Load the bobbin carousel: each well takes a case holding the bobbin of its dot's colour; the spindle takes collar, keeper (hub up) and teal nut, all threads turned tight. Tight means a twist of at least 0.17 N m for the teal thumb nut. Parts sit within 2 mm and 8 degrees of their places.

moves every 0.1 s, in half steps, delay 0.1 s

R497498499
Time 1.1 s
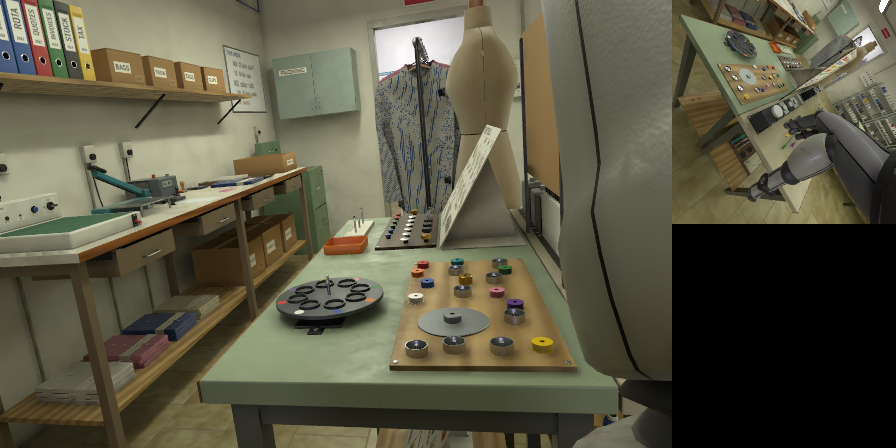C512 R590498317500600500496500600081t513490603i518589604m503590605r489590602e521463285

R497500499
Re499494503
Re498486504
Re499478506
Re497472507
Re498466508
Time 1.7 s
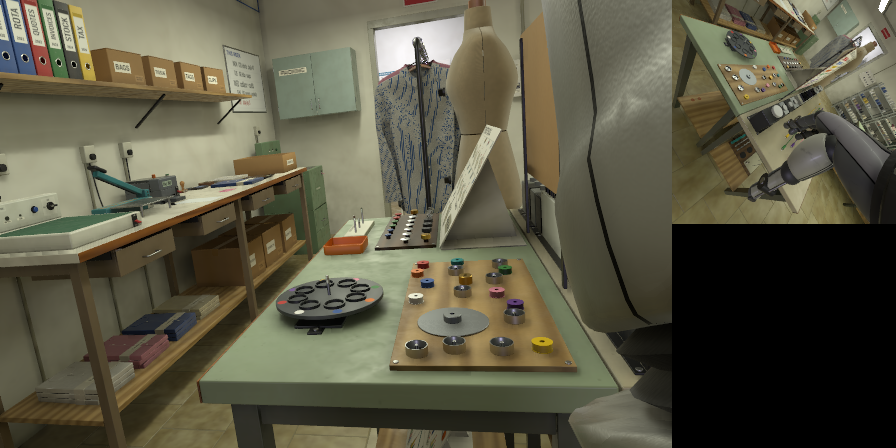C512 R589498317500600500496500600081t513490603i518589604m503590605r489590602e520460286

Re496460509
Re499456510
Re499454510
Re500454512
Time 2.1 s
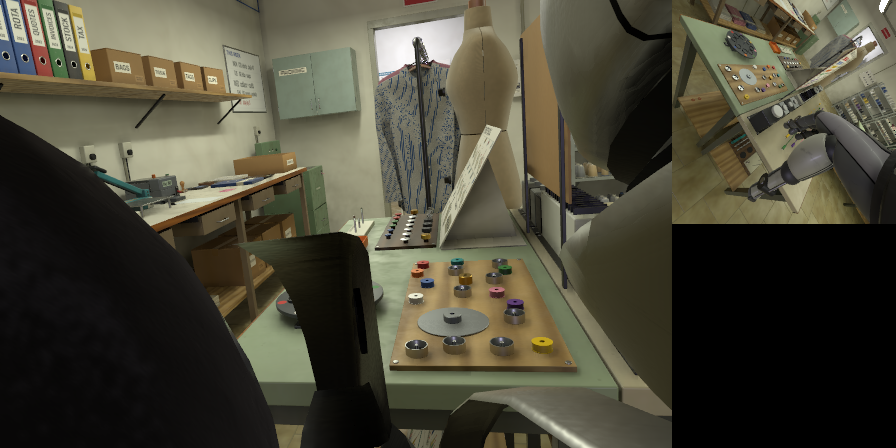C512 R589498317500600500496500600081t513490603i518589604m503590605r489590602e520454287

Re502452511
Re502454511
Re504456510
Re504462510
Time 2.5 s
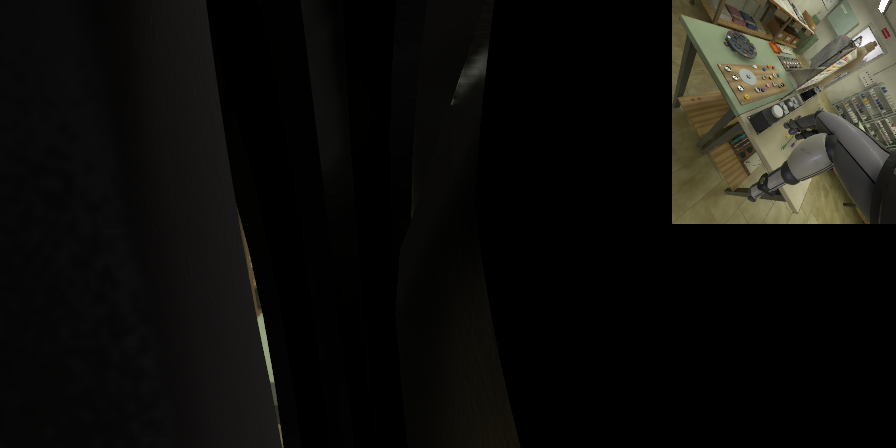C512 R590498317500600500496500600081t513490603i518589604m503590605r489590602e520448288

R497498499e504468507
Re503476505
R497496499
hold
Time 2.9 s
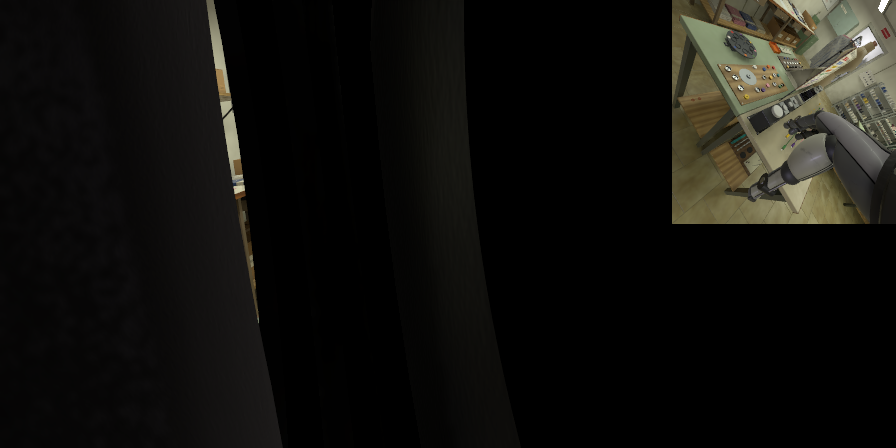C512 R590498317500600500496500600081t513490603i518589604m503590605r489590602e521442290

hold
hold
B501501499
B503505498
R497498499 B506510496
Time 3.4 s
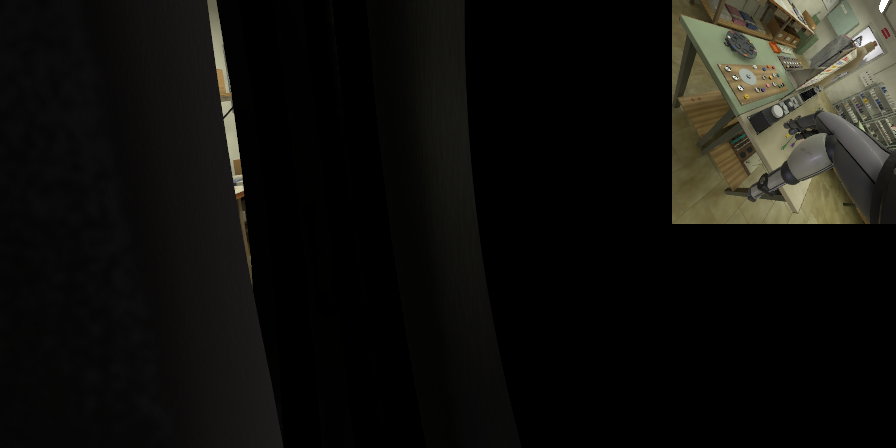C512 R590498317500600500496500600081t513490603i518589604m503590605r489590602e521441290

B510515493
B513519491
B516524488
B519529486
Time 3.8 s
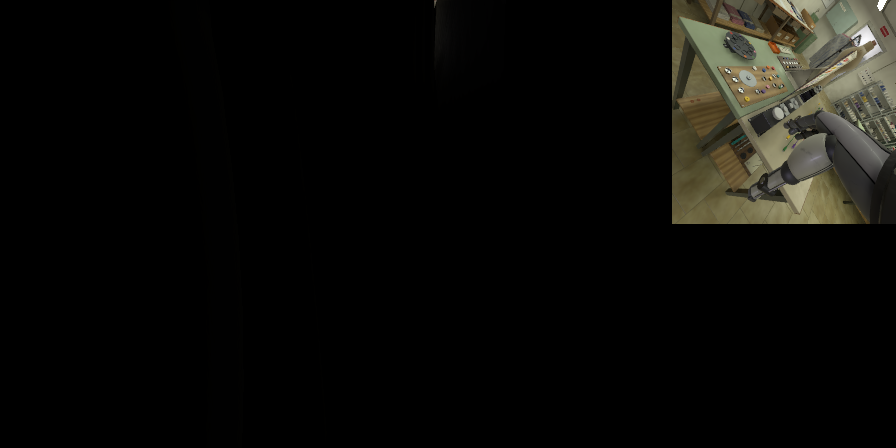C512 R585498318500600500498500600081t513490603i518589604m503590605r489590602e515441293

B522534484
B525538482
B528541480
B530544479
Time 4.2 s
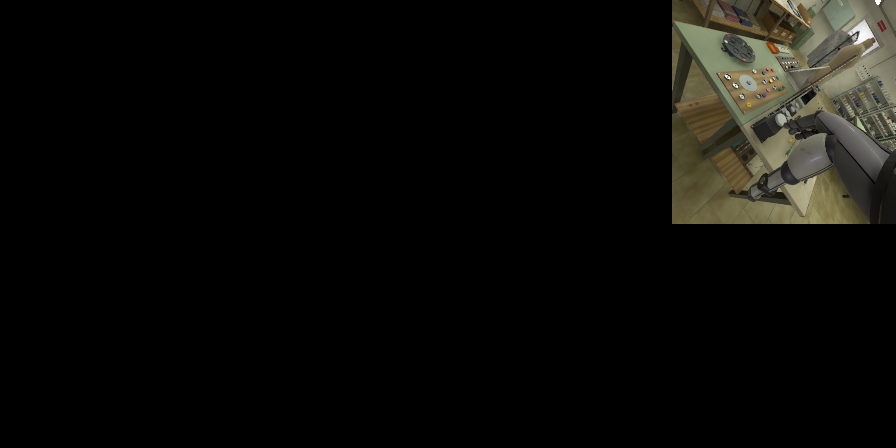C512 R572498322500600500504500600081t513490603i518589604m503590605r489590602e500441303

B532548478
B534551476
B536553474
B538555473
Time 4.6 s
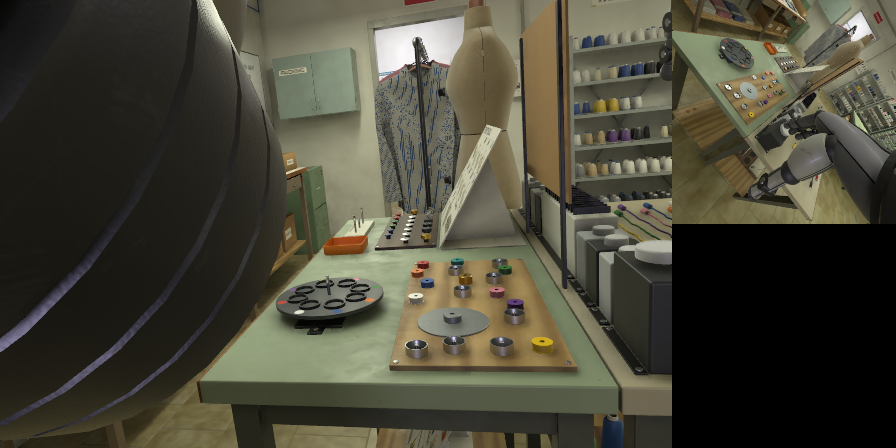C512 R557498330500600500511500599081t513490603i518589604m503590605r489590602e483441315

B539557473
B540558472
B540559471
B541560471
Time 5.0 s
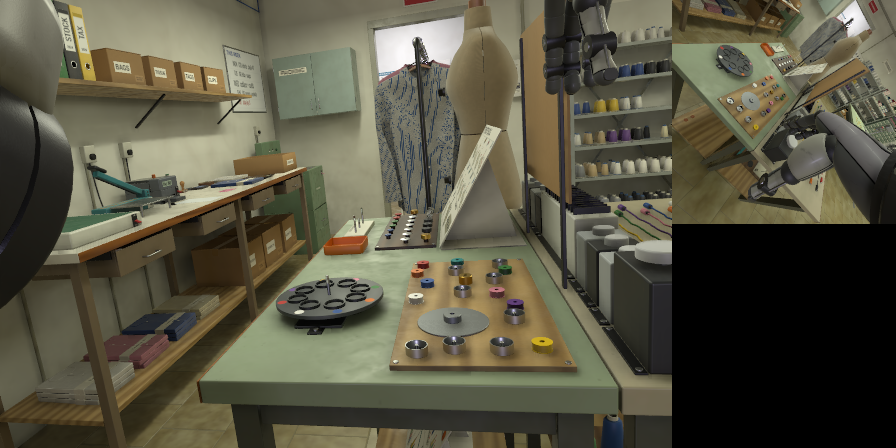C512 R539498340500600500519500598081t513490603i518589604m503590605r489590602e464441332

B541560472
B541560472
B540559472
B539558472
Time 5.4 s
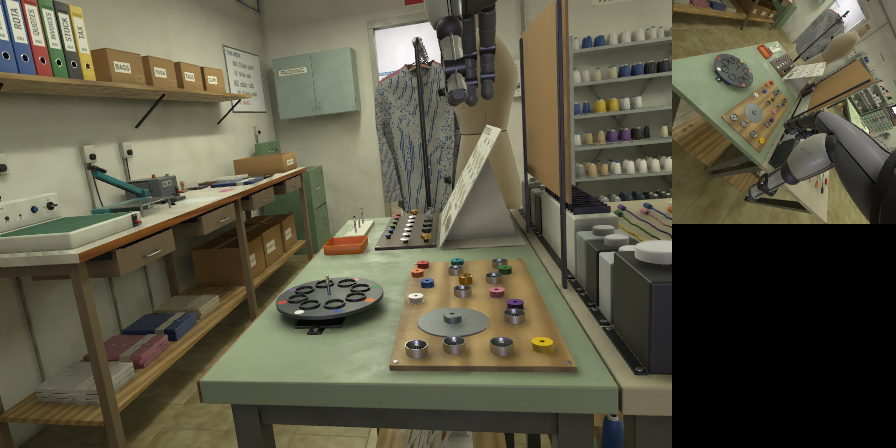C512 R522498352500600500528500596081t513490603i518589604m503590605r489590602e446441351

B538556473
B537554474
B535552475
B533549476
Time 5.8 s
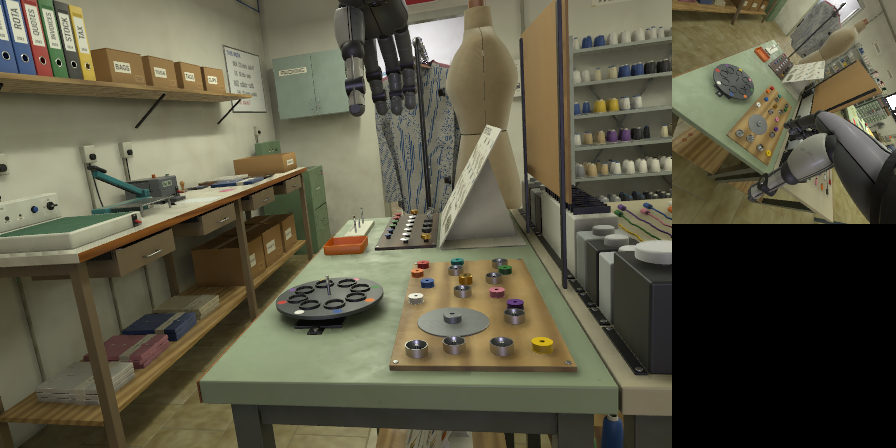C512 R508498363500600500535500594081t513490603i518589604m503590605r489590602e435441365

B531546478
B529543480
B526539481
B524535483
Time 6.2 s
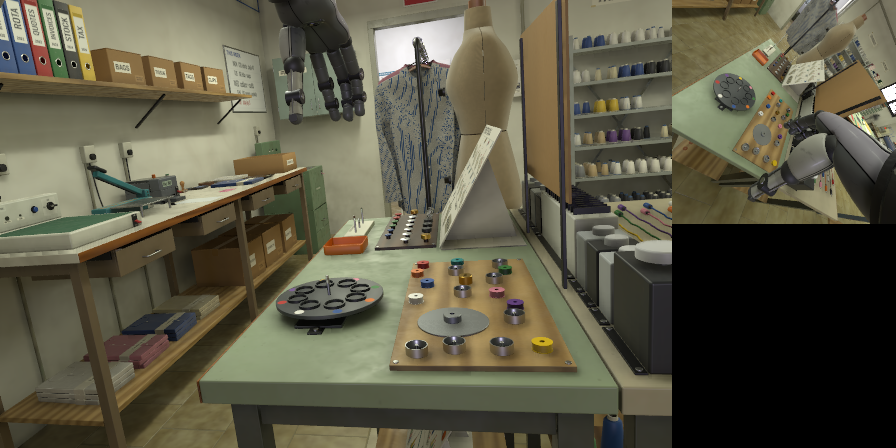C512 R495498376500600500542500591081t513490603i518589604m503590605r489590602e421441384

B521531485
B517526487
B514522490
B511517492
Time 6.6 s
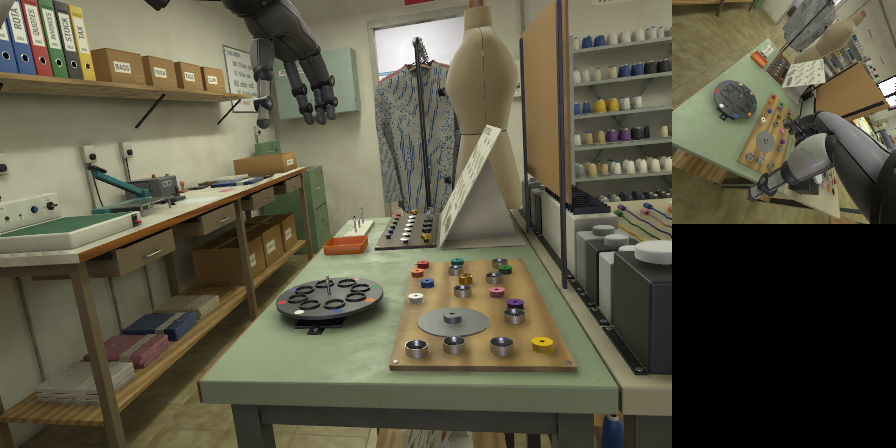C512 R488498383500600500546500589081t513490603i518589604m503590605r489590602e414441394

B508512494
B505507497
hold
hold
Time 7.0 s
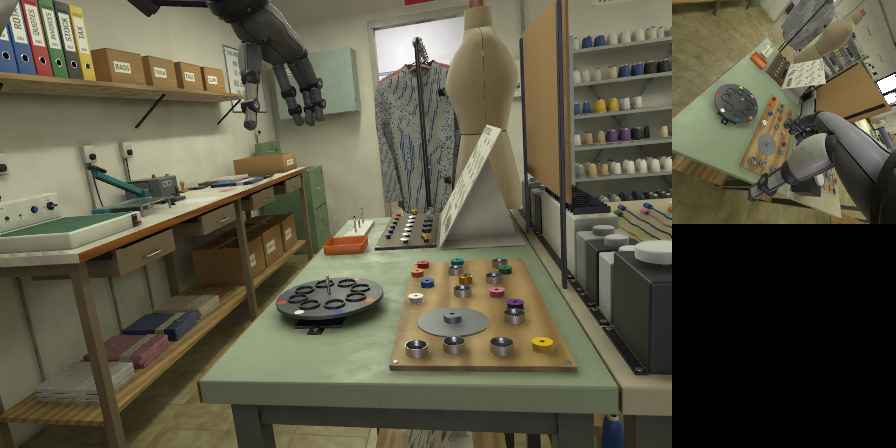C512 R485498386500600500547500588081t513490603i518589604m503590605r489590602e413441397

hold
hold
hold
hold
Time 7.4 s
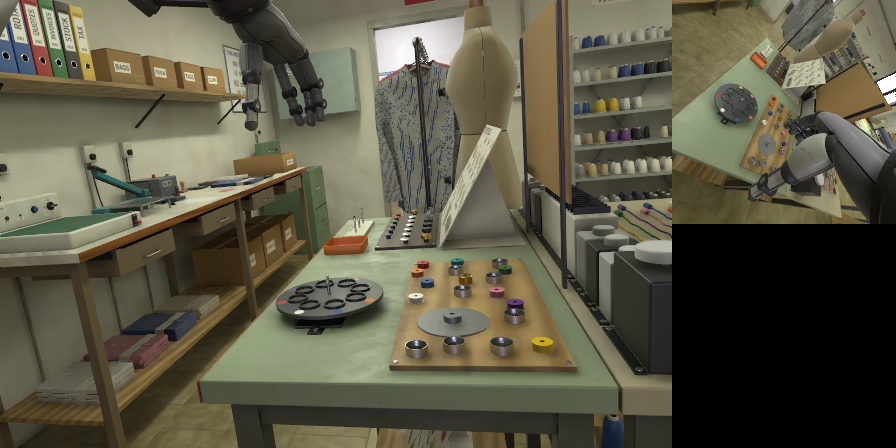C512 R486498386500600500547500588081t513490603i518589604m503590605r489590602e413441397

B503501498
B510504493
B518507486
B527510480
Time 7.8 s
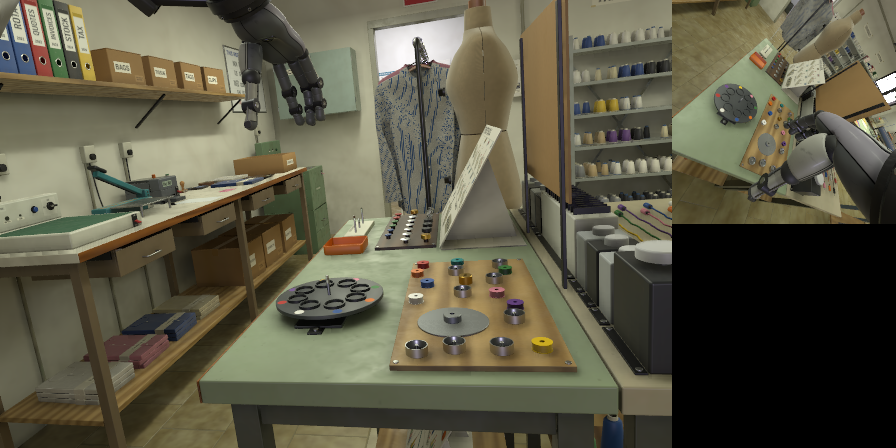C512 R486498386500600500548500588081t513490603i518589604m503590605r489590602e414441400

B535513474
B543516469
B549517464
B554519460
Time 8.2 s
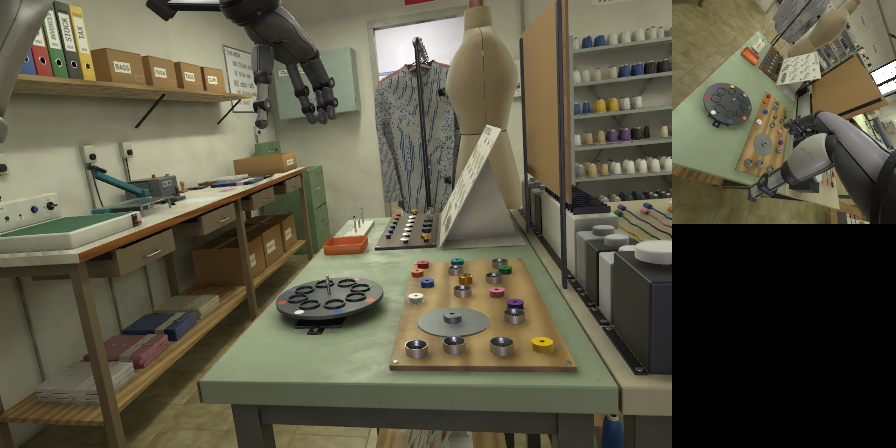C512 R489498391500600500554500584081t513490603i518589604m503590605r489590602e418441409

B559520457
B562521455
B564522453
B565523452
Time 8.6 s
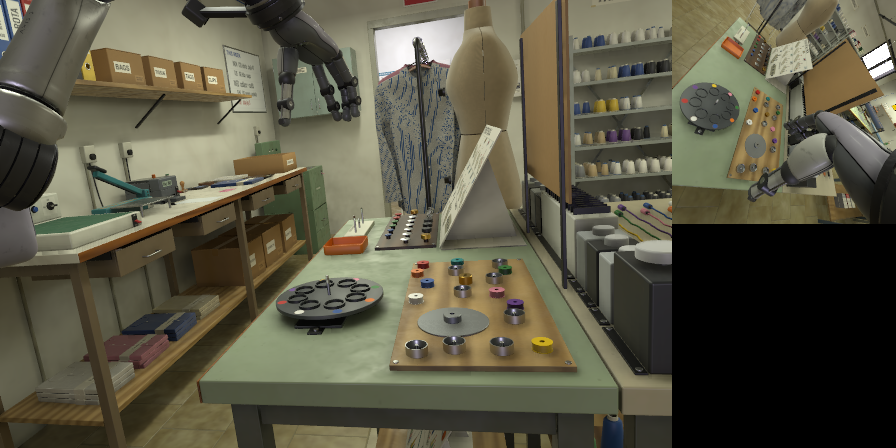C512 R497498400500600500566500575081t513490603i518589604m503590605r489590602e431441431

B564522453
B562521455
B559520457
B555519459
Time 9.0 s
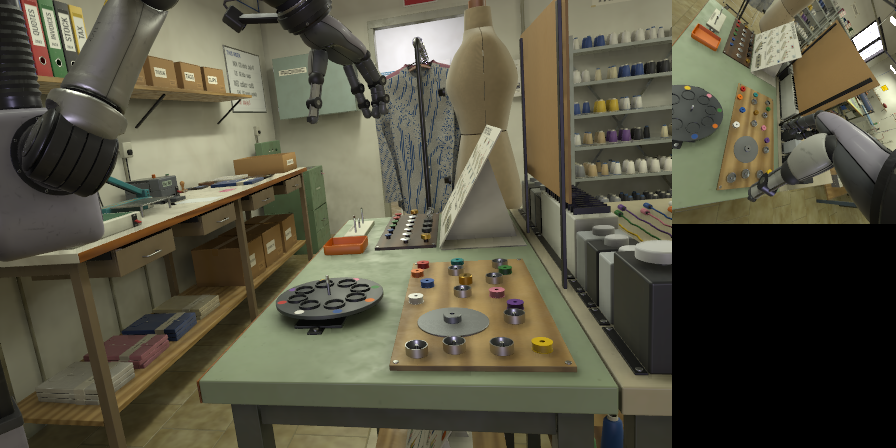C512 R505498408500600500575500566081t513490603i518589604m503590605r489590602e441441444

B550518463
B543516468
B536513473
B529510479
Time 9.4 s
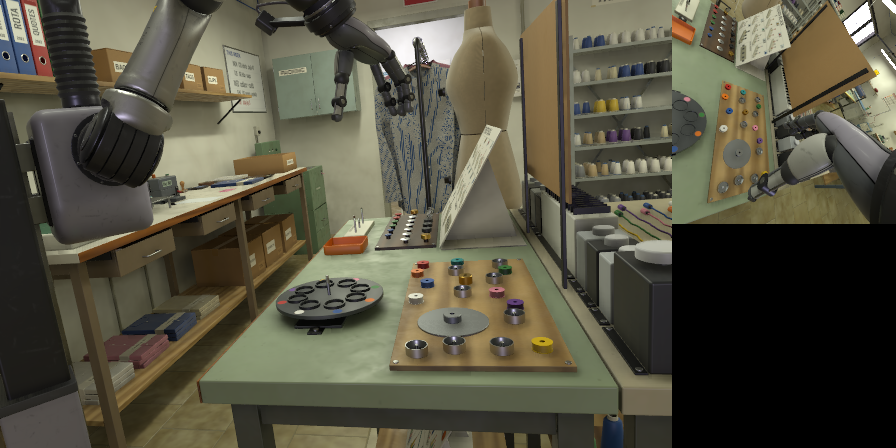C512 R513498414500600500583500556081t513490603i518589604m503590605r489590602e455441458

B520507485
B511504491
hold
hold
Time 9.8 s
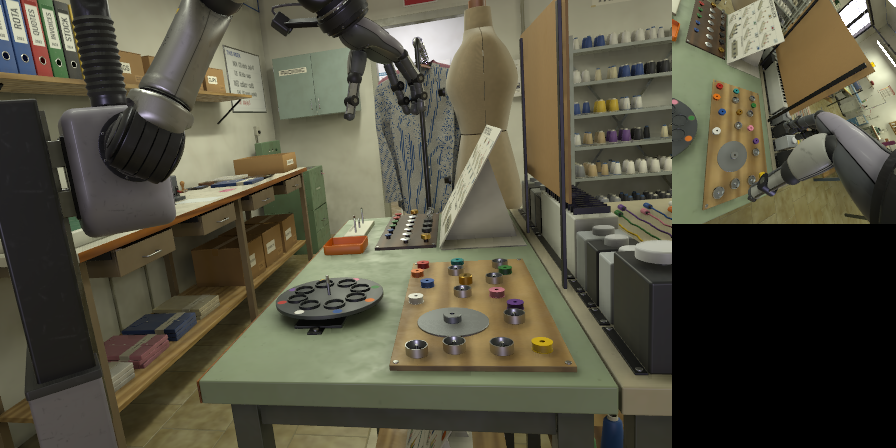C512 R516498415500600500585500553081t513490603i518589604m503590605r489590602e458441461

hold
hold
hold
hold
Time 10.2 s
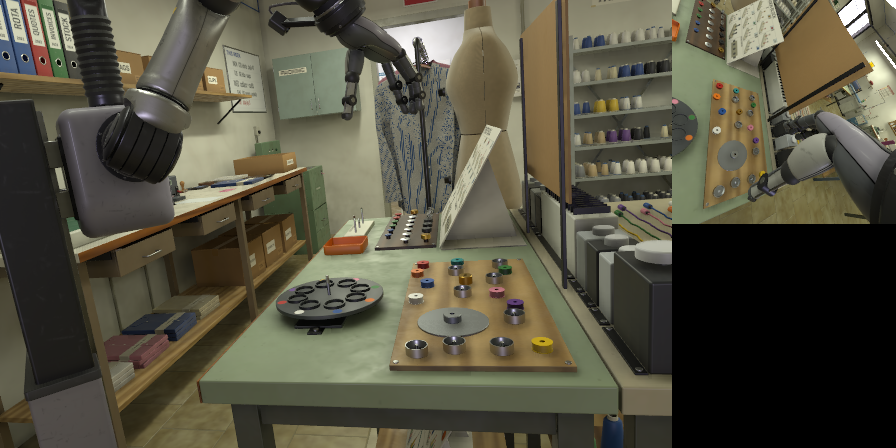C512 R516498414500600500585500553081t513490603i518589604m503590605r489590602e458441461

Rr500496501
Ri501500500m501500500r500476499
Ri502500500r501450481
Rm502500500r502451459
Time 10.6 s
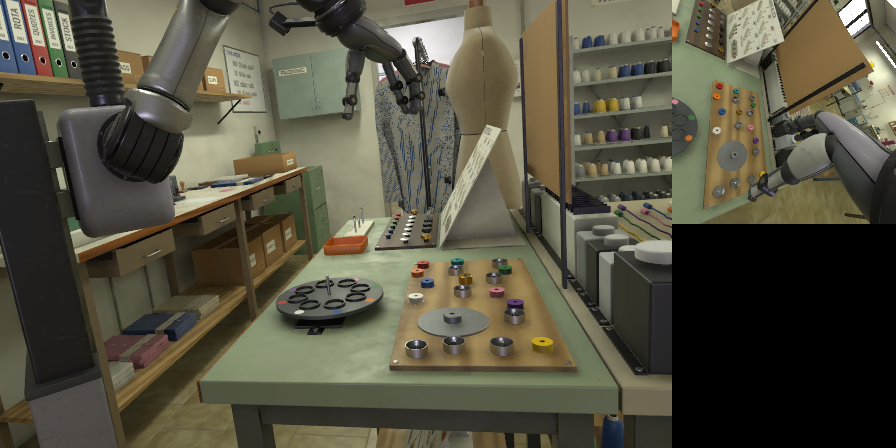C512 R516498414500600500585500553081t513490603i518589604m504590605r489582603e458441461

Rr503472456
Rr501493472
hold
hold
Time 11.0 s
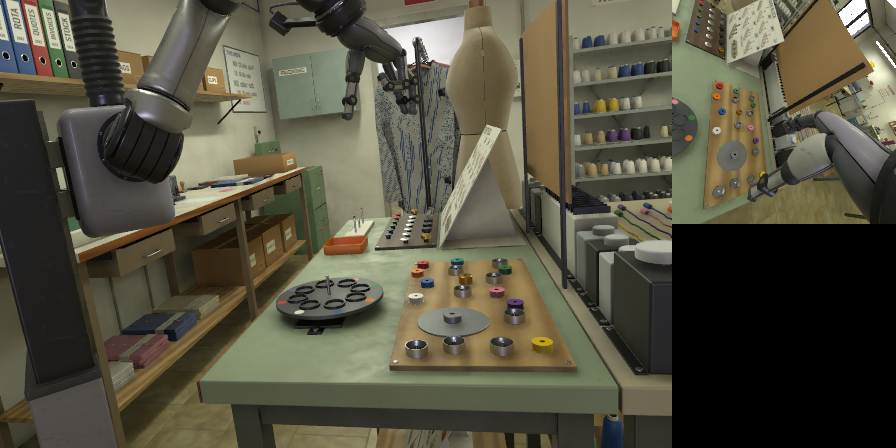C512 R516498414500600500585500553081t513489603i520589604m505590605r492534557e458441461

hold
R499506503499498503500
R502518506501494509500e510502489
R505536511502488518500e517504478
R510552515503482527500e526506467
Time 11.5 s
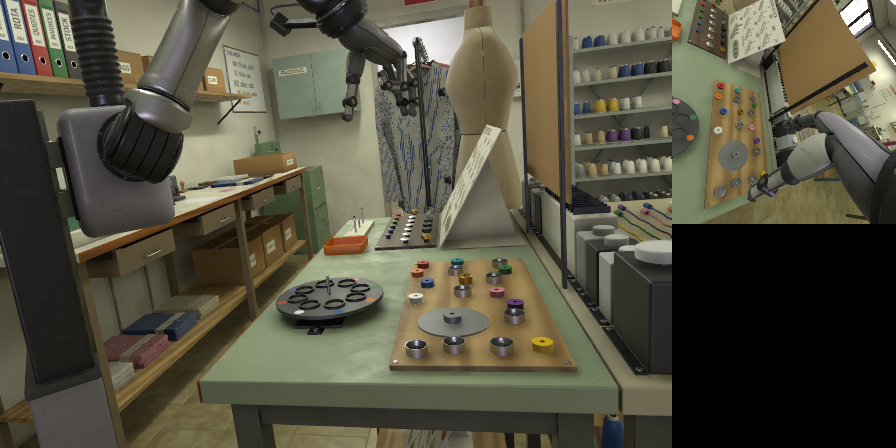C512 R516499414498600500584502554081t513489603i520589604m505590605r491534556e459442460

R511570521504476536500e535512454
R514582526502468541500e543516444
R516590533503462543500e547522435
R518592536502456541500e550528426
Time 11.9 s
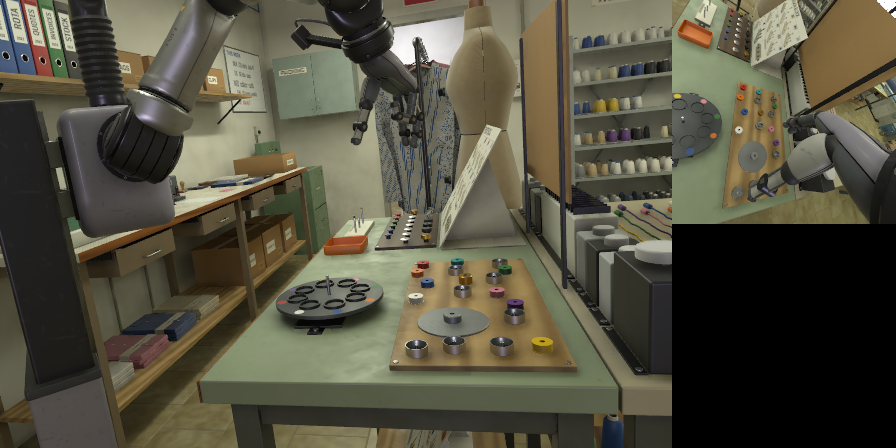C512 R517511418477597500573517566081t513489603i520589604m505590605r491534556e466444451

R525590539505452537500e550536419
R531584542505450530500e549544410
R540574541506450520500e546552405
R552562538505452508500e541558403
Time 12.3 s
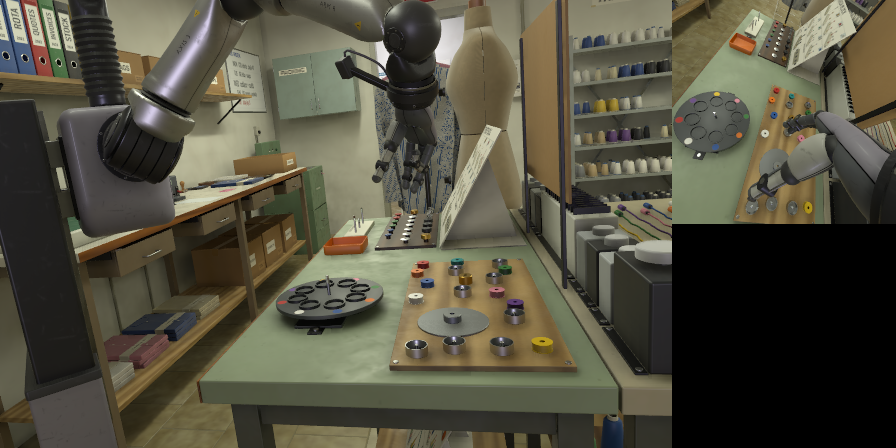C512 R520525423459591494551528581081t513489603i520589604m505590605r491534556e472449441

R565546532505458497500e535564402
R578528522506468484500e528568402
R587512507507480474500e520572404
R591496487507492467500e511574408
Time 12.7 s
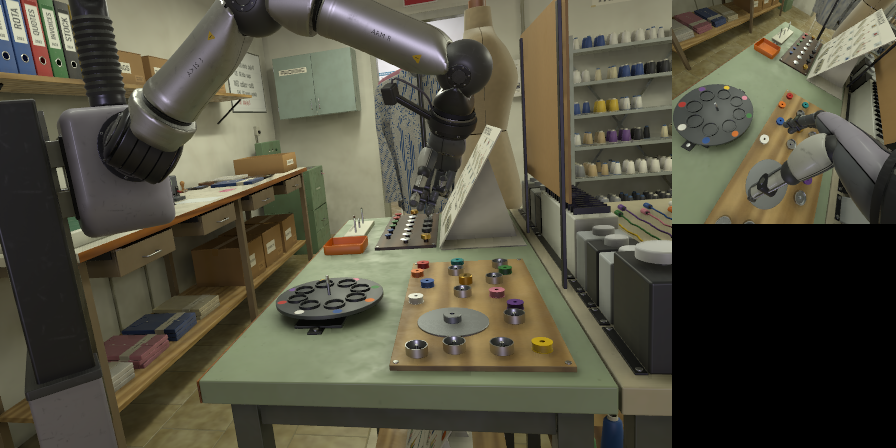C512 R533534428461591486527526593081t513489603i520589604m505590605r491534556e479462421

R592484463509504461500e504576412
R587476440508516460500e498574418
R580474416507526462500e490572428
R567476401506534465500e489568434
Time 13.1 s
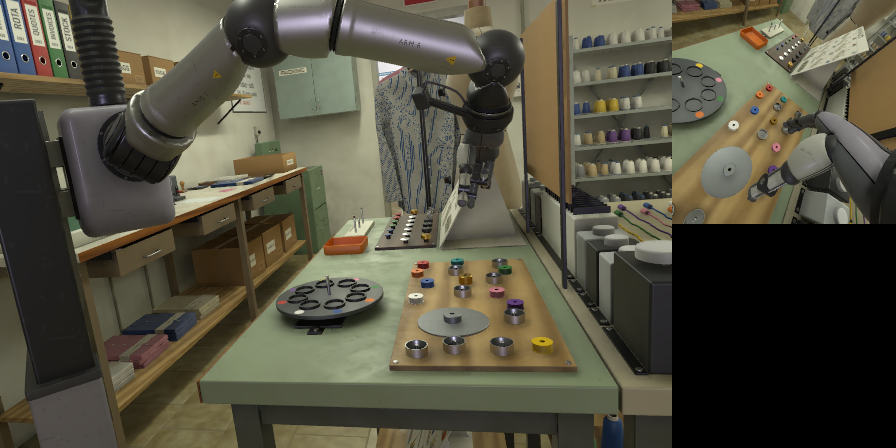C512 R547533424477597490531517594081t513489603i520589604m505590605r491534556e480471411

R551480390508538471500e484564441
R535486388507540477500e485556450
R523492393505538482500e482550460
R512498407505534485500e485540465
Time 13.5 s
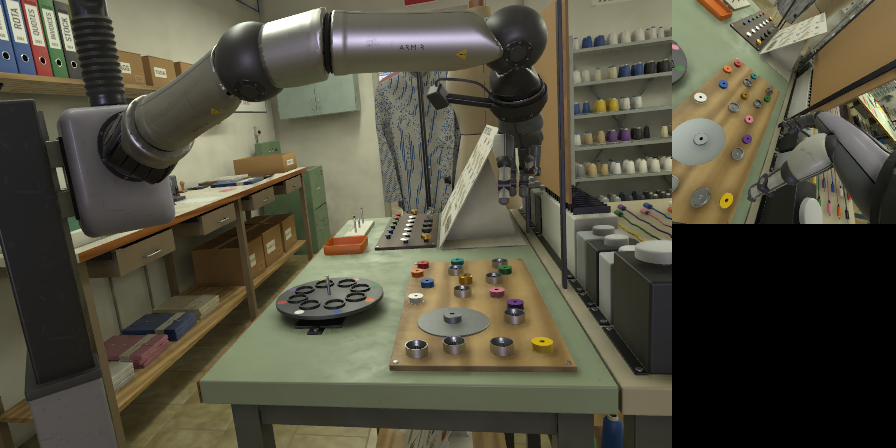C512 R557529404494600497554505584081t513489603i520589604m505590605r491534556e477483399

R505500429504526491500e488530477
R501500452503516493500
R498500475501508497500
hold
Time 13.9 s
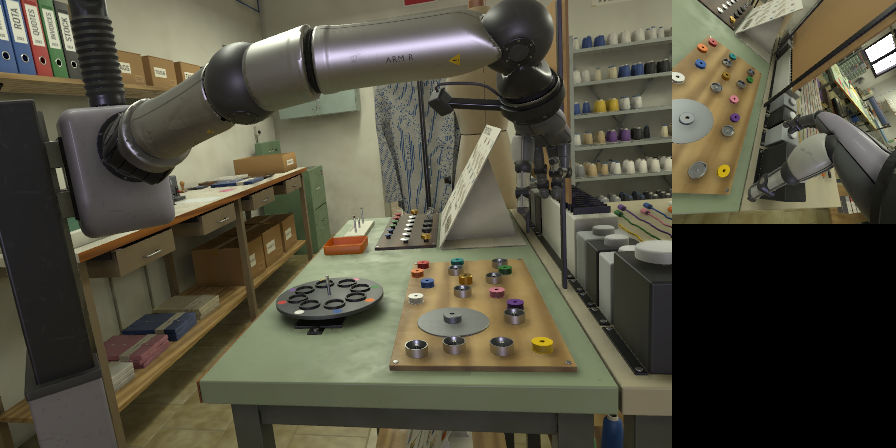C512 R559530393499600500565500576081t513489603i520589604m505590605r491534556e475487396

hold
hold
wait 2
R496498505
R494496506
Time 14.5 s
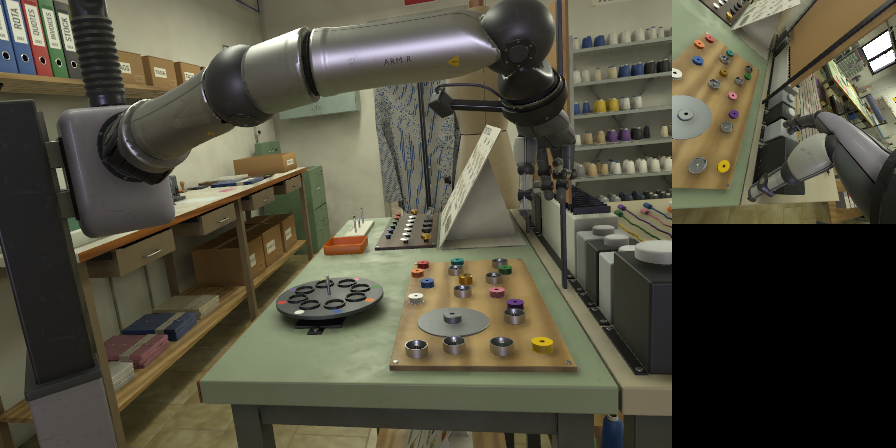C512 R559530392500600500566500575081t513489603i520589604m505590605r491534556e475487396

hold
hold
hold
hold
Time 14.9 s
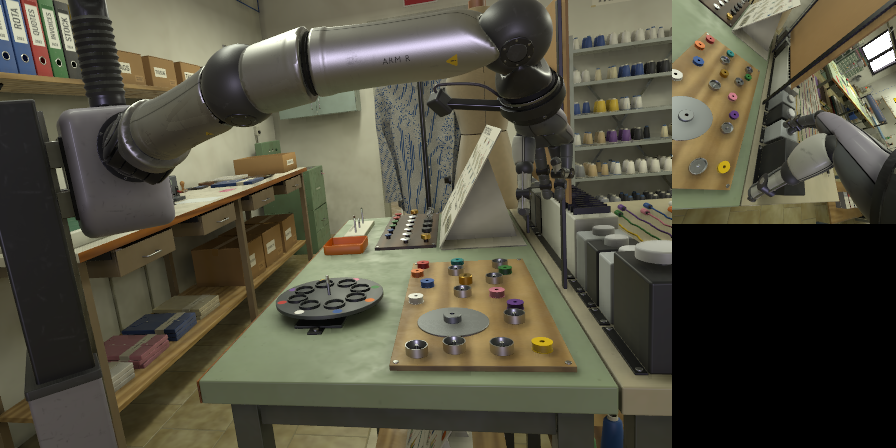C512 R558530392500600500566500575081t513489603i520589604m505590605r491534556e475487395

R496510500500506500500t500507501i500490501m500493500
R496522500500514500500t500512501i500485501m500488500
R496544500500520500500t500512501i500487500m500488500
R497562502500524500500t500512500i500489500m500488500
R498588504500526500500t500512500i500488500m500488500e473566465
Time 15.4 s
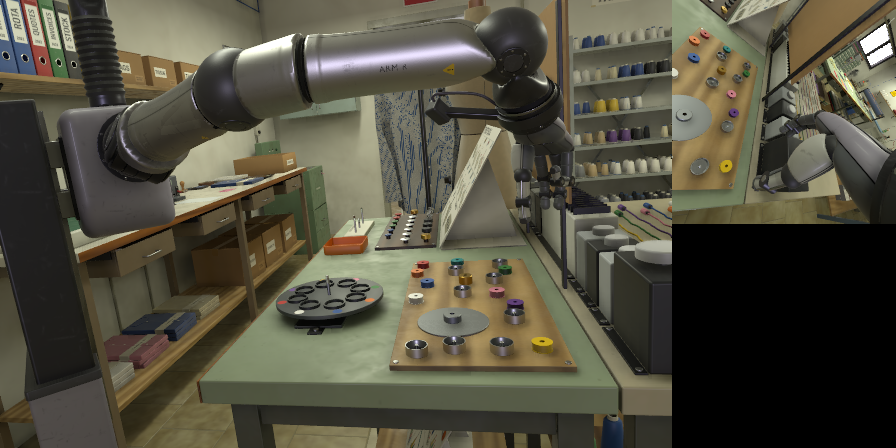C512 R558534392500600500571500570062t513501605i520574605m505578605r491534556e471490391

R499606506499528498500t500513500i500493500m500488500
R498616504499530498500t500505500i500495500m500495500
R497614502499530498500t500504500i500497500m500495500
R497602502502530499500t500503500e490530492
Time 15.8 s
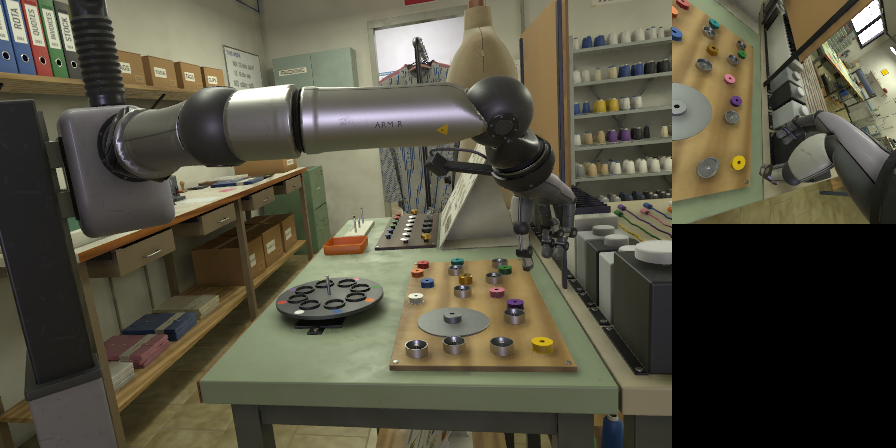C512 R558549392499600500580501559040t513513605i520565605m505566605r491534556e468500387

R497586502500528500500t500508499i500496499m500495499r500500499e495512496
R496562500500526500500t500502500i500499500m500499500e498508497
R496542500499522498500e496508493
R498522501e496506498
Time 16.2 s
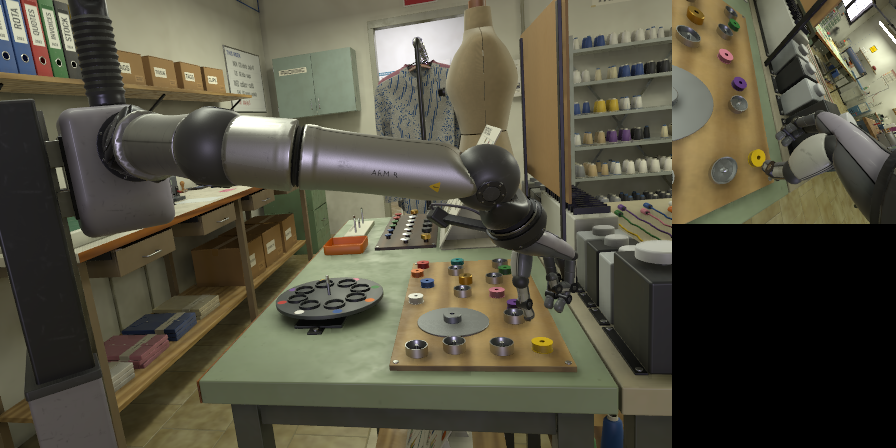C512 R558566392499600500590501544032t513518604i520562605m505562605r491534555e466504386

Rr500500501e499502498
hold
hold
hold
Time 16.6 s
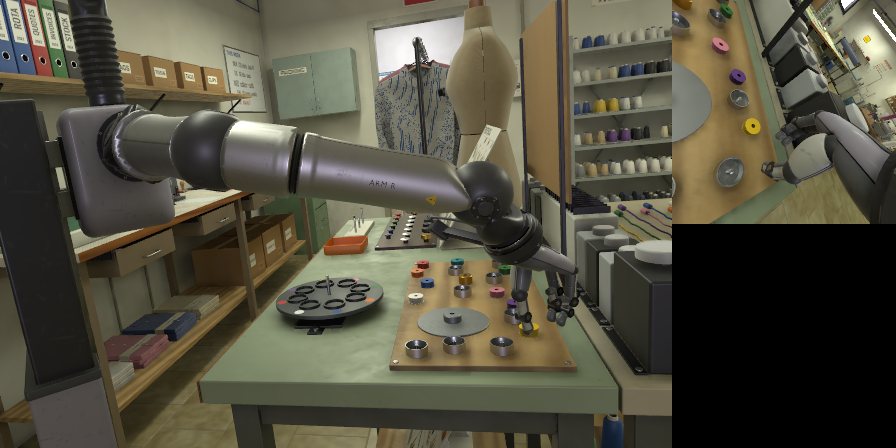C512 R558568392500600500592500540034t513516605i520562605m505563605r491534556e466505386

hold
R496496509
R496496519
R496494535
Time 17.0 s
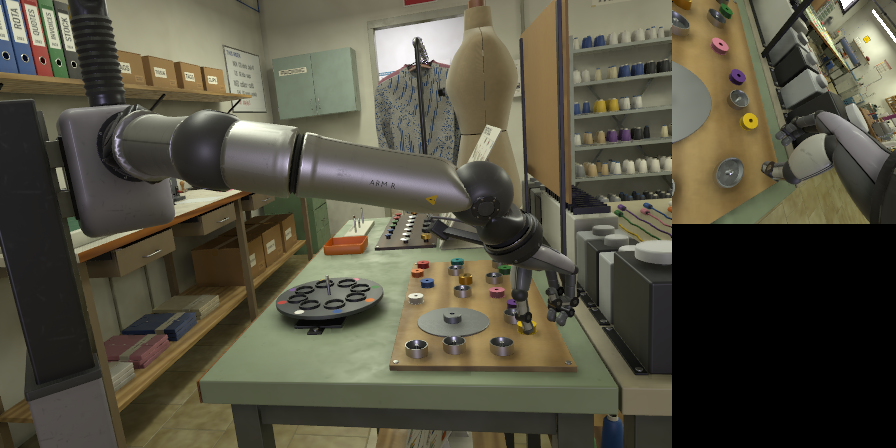C512 R558568392500600500592500540034t513516605i520562605m505563605r491534556e466505386

R496494550
R497494559
R496496557
R498498546
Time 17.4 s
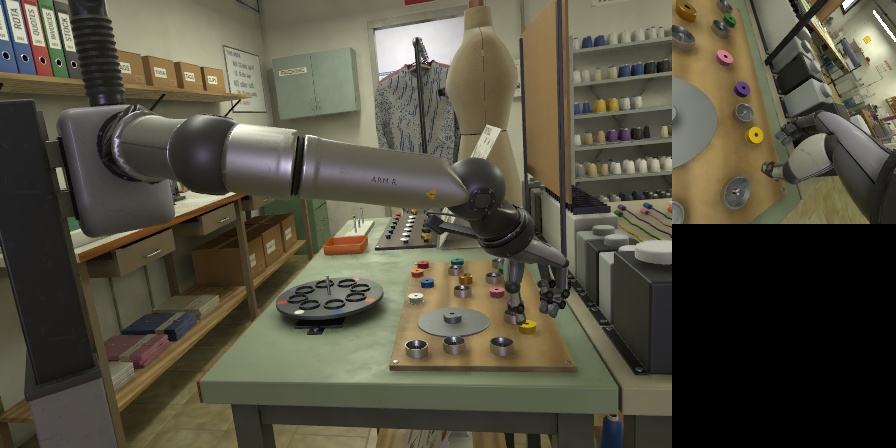C512 R558567400500600500592500540034t513516605i520562605m505563605r491534556e466505386

R497500533
R497502518
hold
hold
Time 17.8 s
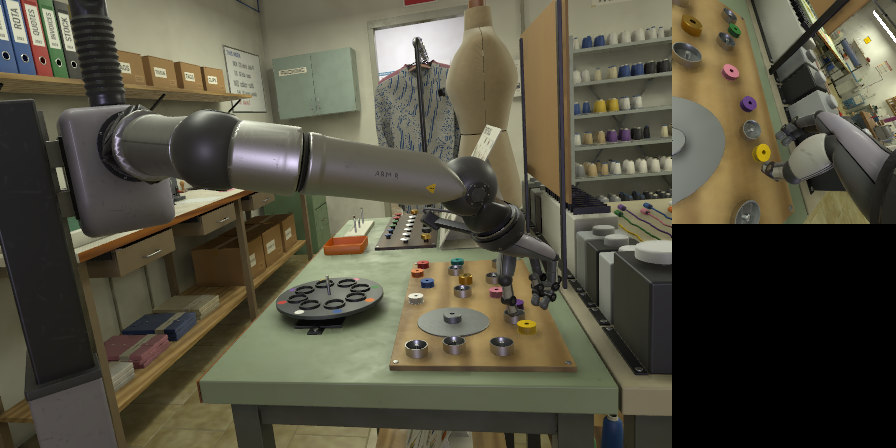C512 R558567405500600500592500540034t513516605i520562605m505563605r491534556e466504386

hold
R498508504
R498518504
R499526503
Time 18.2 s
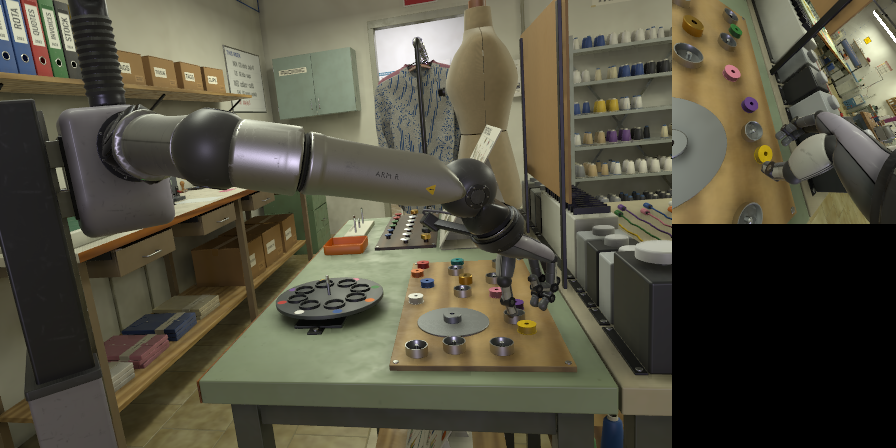C512 R558569406500600500592500540034t513516605i520562605m505563605r491534556e467503387

R499528503
R498524501
R498518501
hold
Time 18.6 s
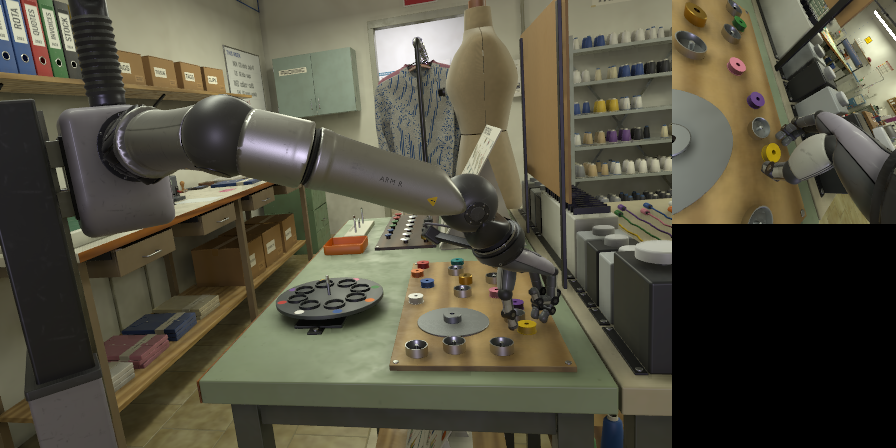C512 R558573406500600500592500540034t513516605i520562605m505563605r491534556e469501388

R498504501
hold
Rt500505500i500496500m500496500
Rt500511500i500489500m500489500
